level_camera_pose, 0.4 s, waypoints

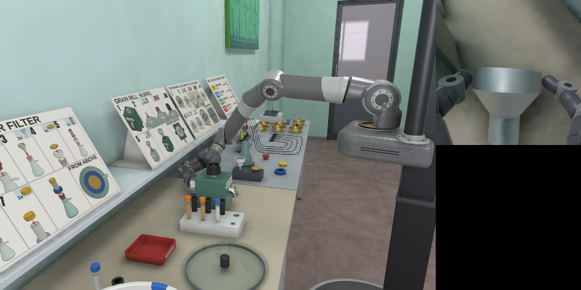R -114 555 1339, -52 61 -59, -75 0 66, 94, tips 0 -60 176, 30 122 160, 0 57 178, -30 125 156. Camera 1397, -1 28 96, 100 2 0
R472639585448561441425500566094t500500500i500500500m500500500r500500500

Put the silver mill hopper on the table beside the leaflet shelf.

R472639585448561441425500566071t500504500i500503497m500491500r500499501
